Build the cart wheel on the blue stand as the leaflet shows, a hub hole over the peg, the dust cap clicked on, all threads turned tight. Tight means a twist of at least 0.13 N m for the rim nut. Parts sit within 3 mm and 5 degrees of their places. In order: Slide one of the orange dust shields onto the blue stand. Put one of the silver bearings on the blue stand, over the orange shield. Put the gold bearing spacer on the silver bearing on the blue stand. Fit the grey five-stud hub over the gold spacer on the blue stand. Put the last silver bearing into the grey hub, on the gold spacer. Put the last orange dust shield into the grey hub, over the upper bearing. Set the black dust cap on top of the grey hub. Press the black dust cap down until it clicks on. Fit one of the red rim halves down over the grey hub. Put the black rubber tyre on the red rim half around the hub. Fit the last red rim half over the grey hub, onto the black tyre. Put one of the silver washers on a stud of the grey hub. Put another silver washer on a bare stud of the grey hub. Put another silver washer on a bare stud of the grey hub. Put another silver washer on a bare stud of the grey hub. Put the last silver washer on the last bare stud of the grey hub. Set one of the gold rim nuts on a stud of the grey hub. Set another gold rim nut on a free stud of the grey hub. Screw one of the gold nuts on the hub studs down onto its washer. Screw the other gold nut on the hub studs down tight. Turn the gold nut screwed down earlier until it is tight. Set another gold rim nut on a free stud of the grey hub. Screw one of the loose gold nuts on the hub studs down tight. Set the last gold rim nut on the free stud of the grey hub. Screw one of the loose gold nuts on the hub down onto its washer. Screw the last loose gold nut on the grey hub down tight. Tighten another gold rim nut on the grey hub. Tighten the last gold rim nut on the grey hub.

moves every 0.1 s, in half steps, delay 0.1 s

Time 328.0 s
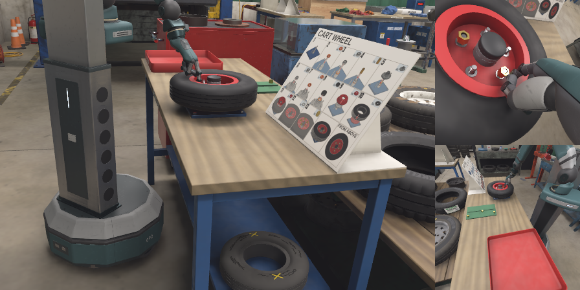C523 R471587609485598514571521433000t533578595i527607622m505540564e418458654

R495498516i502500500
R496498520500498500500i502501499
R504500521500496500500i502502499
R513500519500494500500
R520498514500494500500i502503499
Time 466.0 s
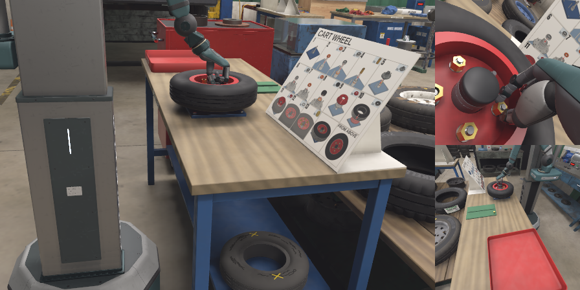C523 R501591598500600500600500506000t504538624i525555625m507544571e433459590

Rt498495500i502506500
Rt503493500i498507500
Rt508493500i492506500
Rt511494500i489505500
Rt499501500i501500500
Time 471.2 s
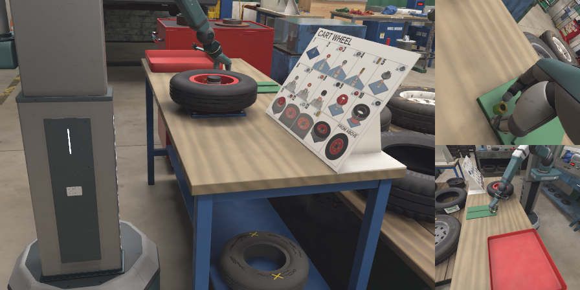C523 R507609696500600500578500563014t515527624i515567625m506543574e440492637

Rt500504500i500496500
Ri500496500
Rt500503500
Rt500503500i500496500
Rt500504500i500496500
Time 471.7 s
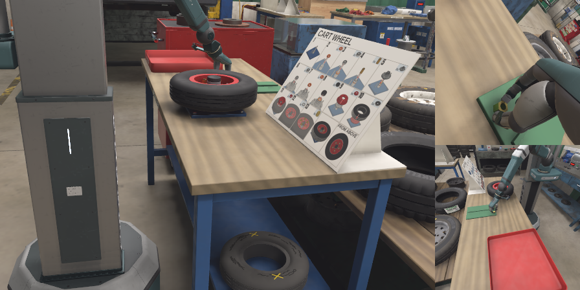C523 R507609695500600500578500563006t515532624i515562625m506543574e440492637

Rt500501500i500498500
Rt501505498i501495498m500500499
Rt501509497i501491497m500500497
hold
Rt501510497i501491497m500500497
Rm500500497
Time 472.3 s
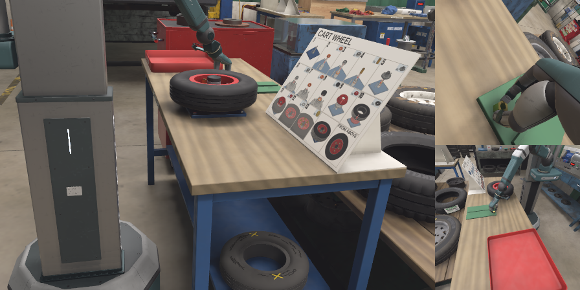C523 R507609695500600500578500563004t515533624i516560625m506543571e440492637

Rm500500497
Rm500500497
hold
R498490499m500500497
R498472499
R495450509
R489434527500496500500m500500497
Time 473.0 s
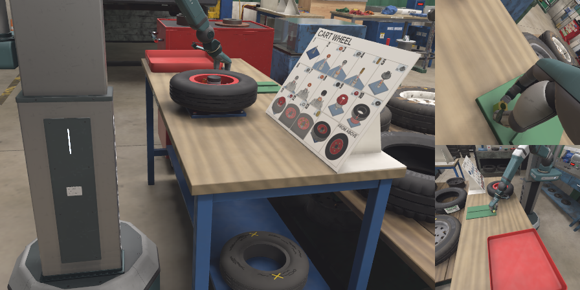C523 R507605695500600500578500563004t515533624i516560625m506544566e438488636

R479428548500492500500
R471430564500488500500
R467432576499486502500m500501499
R461436582499486502500
R461440582500486500500
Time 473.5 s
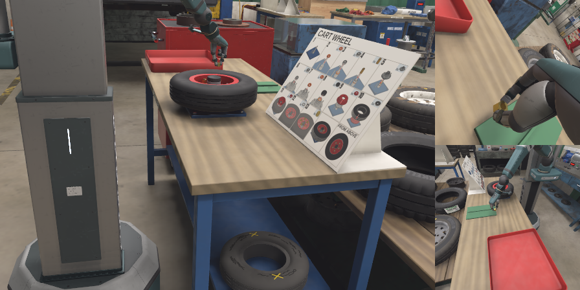C523 R502589708500600500573500569004t515533624i516560625m506544563e432482638

R462442578500488500500
R470450566500490500500
R476464548500492500500
R486478530
hold
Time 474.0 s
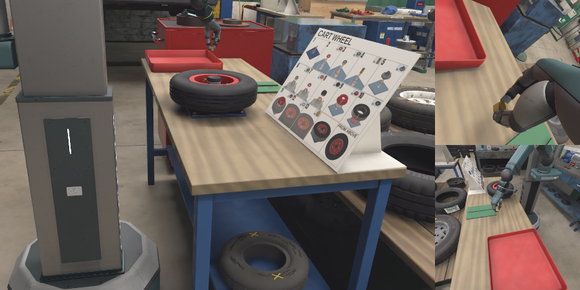C523 R493576726500600499565501576004t515533624i516560625m506545563e426481643

R497498503
hold
hold
B498500500
B493500499
B485500499
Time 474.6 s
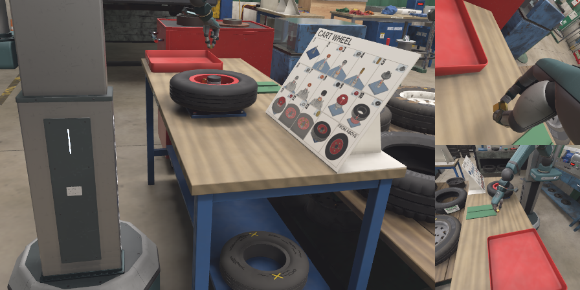C523 R493575727500600499565501576004t515533624i516560625m506545563e426481642

B477500499
B469500499
B461500498
B454500497
B448500497
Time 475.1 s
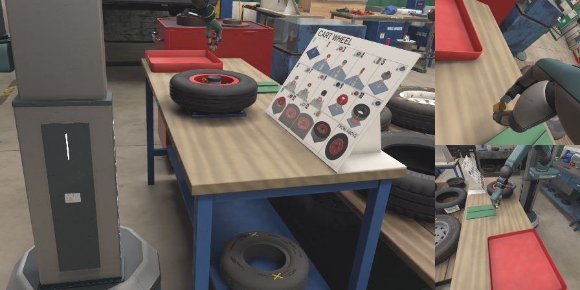C523 R496575714500600499565501576004t515533624i516560625m506545563e429482630

B442500497
B437500496
B433500496
B430500496
B427500496
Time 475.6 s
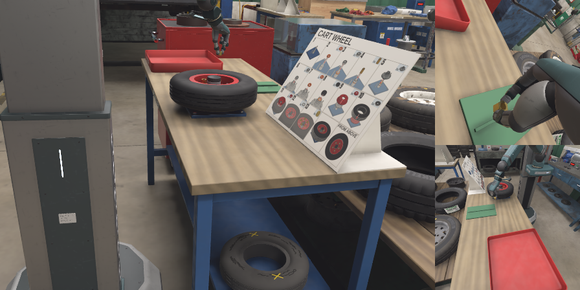C523 R505575679500600499566501575004t515533624i516560625m506545563e438482593

B425501495
B424501495
B424500497
B425500499
B427500497
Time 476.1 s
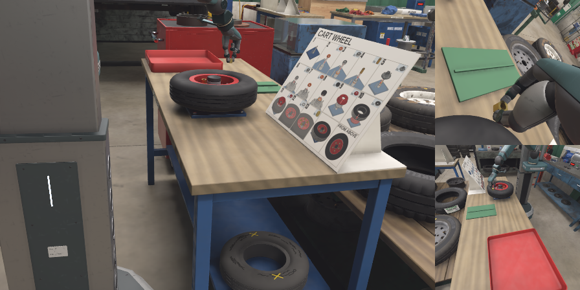C523 R514575640500600500567501574004t515533624i516560625m506545563e446481555

B430500495
B434500496
B439500496
B444500497
B450500497
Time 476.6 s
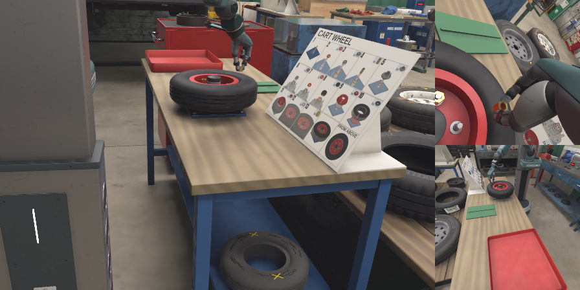C523 R523575605500600500568501573004t515533624i516560625m506545563e453481521

B456500497
B463500498
B471500499
B479500499
B487500499
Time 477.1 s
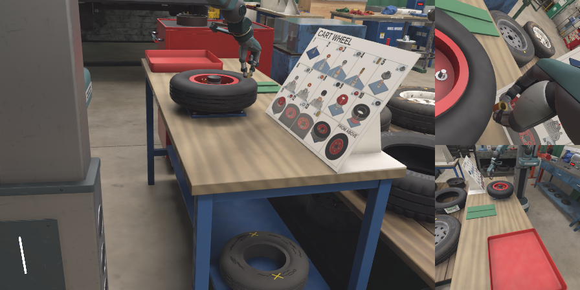C523 R527575584500600500569500573004t515533624i516560625m506545563e456481503

hold
hold
hold
hold
hold
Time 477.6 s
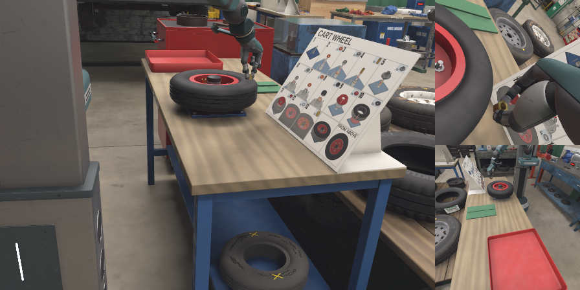C523 R528575582500600499569501573004t515533624i516560625m506545563e457481502

R485500521500496500500
R469500547500492500500
R452496572500488500500
R443496585500486500500
R440504590501484498500
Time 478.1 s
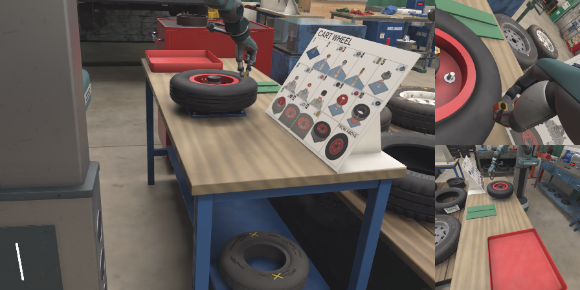C523 R521575593499600499564501577004t515533624i516560625m506545563e454486508

R443516583501486498500
R458522561501490498500
R473522540500494500500
R485516519
R494506508
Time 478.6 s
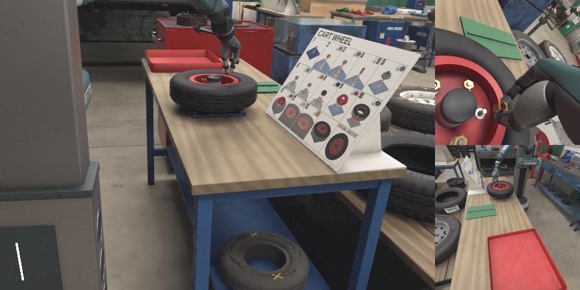C523 R510579608500600499556501583004t515533624i516560625m506545563e451495515

hold
hold
R498514499501496496500
R497526497502492491500
R498532496504494493500
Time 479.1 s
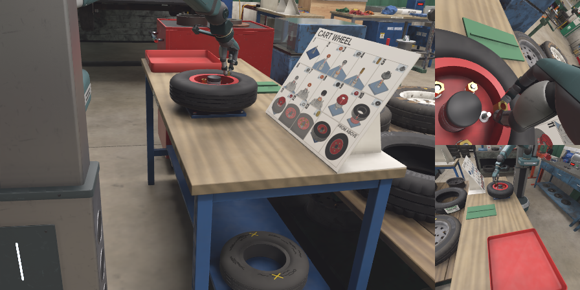C523 R510581609502600500555499584004t515533624i516560625m506545563e451495515

R498528499501496496500
R500522500
R500514500
R500510500
R498508499
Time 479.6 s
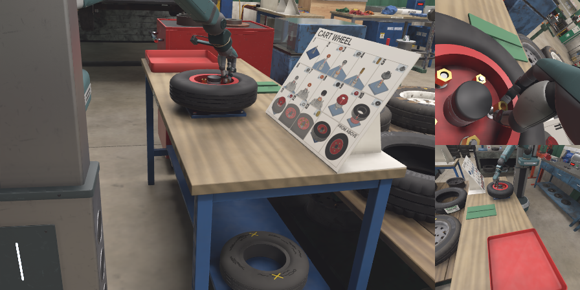C523 R510587609504600501552497585004t515533624i516560625m506545563e451497516

R500508500
R500506500
hold
hold
Rt500507498i501493498
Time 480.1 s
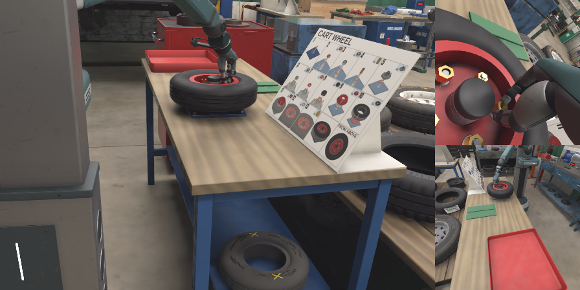C523 R510588609504600501553497585004t515533624i516561625m506545563e451498516

Rt500502499i500498499
Rt500499500i500501500
Rt500497500i500503500
Rt500496500i500504500
hold
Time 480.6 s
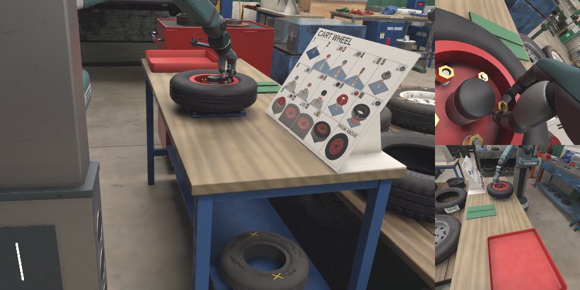C523 R510588609504600501552497585009t515531624i516564625m506545563e451498516

Rm500500502
Rt501498500i500501500m500500504
R500498500i500501500m500498507
R500486500m500497505
R500472500m500500506
R500464500m500501504
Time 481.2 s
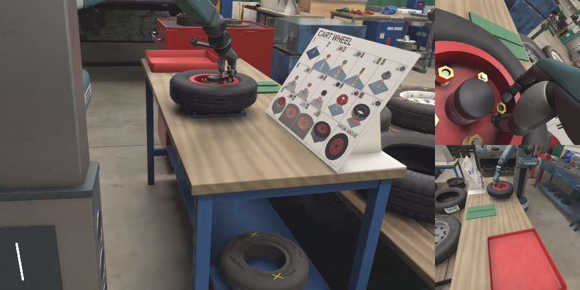C523 R510586609504600501553497585012t515528624i515566625m506542569e451496515

R500466500m500501504
R500480500
hold
hold
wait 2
R500482500
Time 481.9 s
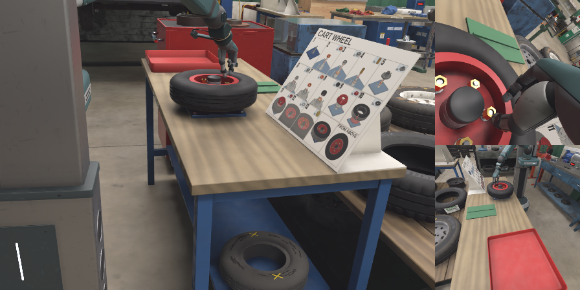C523 R510581609504600501553497585012t515528624i516567625m506543574e450494515

R500468500
R500472500
R498490499
hold
hold
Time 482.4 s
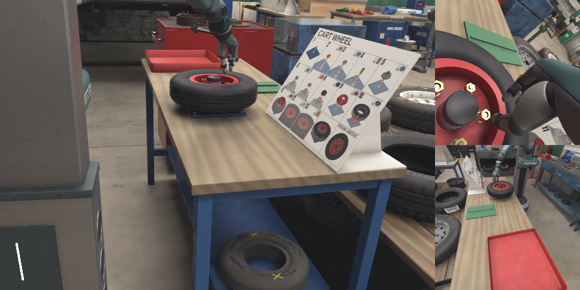C523 R510577609504600501552497585012t515528624i515567625m506543574e450491514

Rt504501501i499504501m500501502
Rt527514498i500522500m499501515
Rt546533485i503550492m497530546
Rt547551469i507564478m495581544
Rt523559457i510551476m498602516
Rt498549461i508526483m501580487
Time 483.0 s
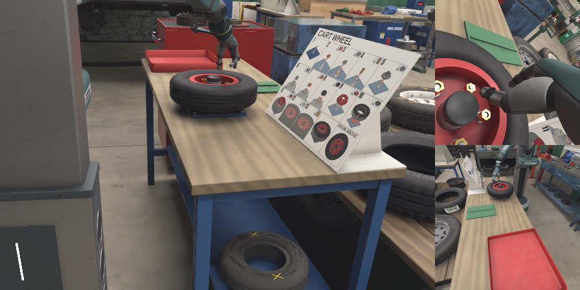C523 R510576608504600501552497585028t567564605i519623614m502591627e450491514

Rt485529477i505509492
Rt488511493i502501499m501508493
Rt494498505i502493506m500477513
Rt494489513i503482514m500420513
Rt486482517i503477516m501396474
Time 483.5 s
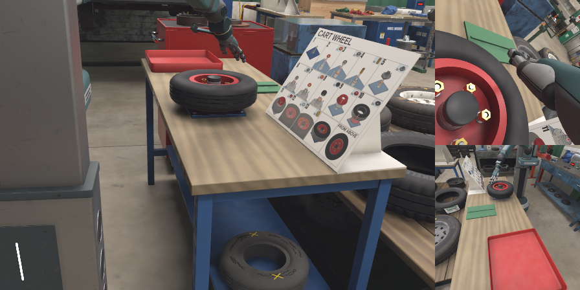C523 R510576608504600501552497585019t556601578i527635606m504635617e450491514

Rt478480514m501420446
Ri501490505m501466448
Rt489494502i500493503
Rt496498500m500499493
Rt499498500m500501494
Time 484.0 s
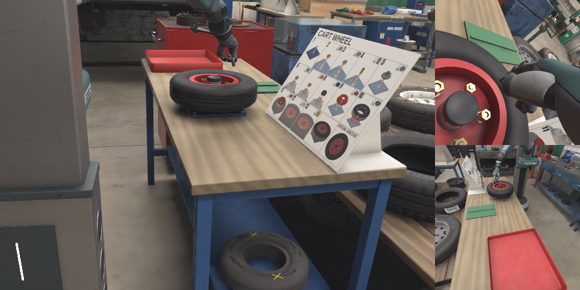C523 R510576608504600501552497585000t533580594i529612620m505539569e450491514

R490498500499500502500
R471496497493498505500
R447490495487496510500
R425486493483494515500
R415488493480494515500
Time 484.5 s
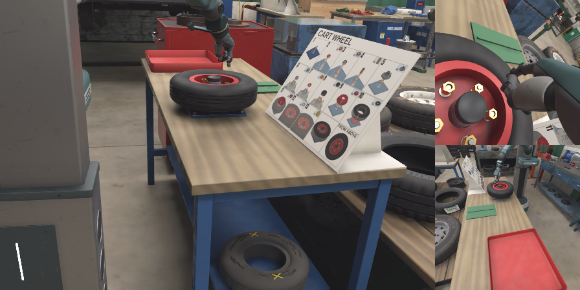C523 R502575608500600495551504586000t533578595i529610621m505540564e446488514

R415498493480494515500
R434512495483496512500
R462522500489498507500
R484522500
R494514501499500502500
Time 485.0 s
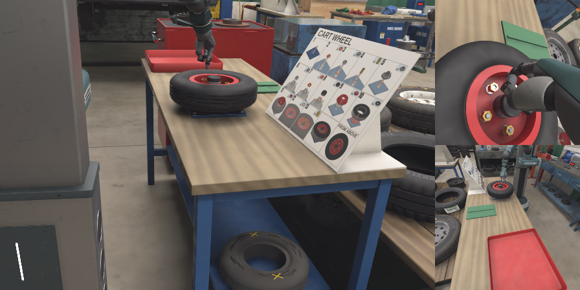C523 R486577606491598482546520586000t533578595i529610621m505540564e442487516

hold
hold
hold
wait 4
R503518500
R503536500
